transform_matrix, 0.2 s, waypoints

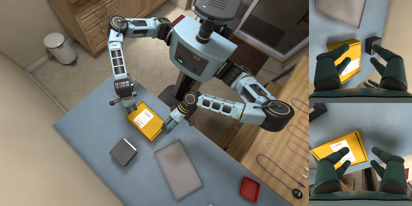R 507 -105 180, 0 0 -100, -37 -93 0, 49, tips 19 -33 131, 19 33 131, -19 33 132, -19 -33 131. L 462 145 192, 64 -3 -77, 77 -3 64, 50, tips 19 33 131, 19 -33 131, -19 -33 131, -19 33 131. Base. Camera 658 185 963, -30 -23 -93, -66 75 3
right matrix: 0.929 -0.369 -0.003 0.507 -0.369 -0.929 0.000 -0.105 -0.003 0.001 -1.000 0.180; gripper: 0.049; thumb: 0.019 -0.033 0.131; index: 0.019 0.033 0.131; middle: -0.019 0.033 0.132; ring: -0.019 -0.033 0.131
left matrix: 0.038 0.769 0.638 0.462 0.999 -0.026 -0.028 0.145 -0.005 0.638 -0.770 0.192; gripper: 0.050; thumb: 0.019 0.033 0.131; index: 0.019 -0.033 0.131; middle: -0.019 -0.033 0.131; ring: -0.019 0.033 0.131
base: 0.000 0.000 0.000

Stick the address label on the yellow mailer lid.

done
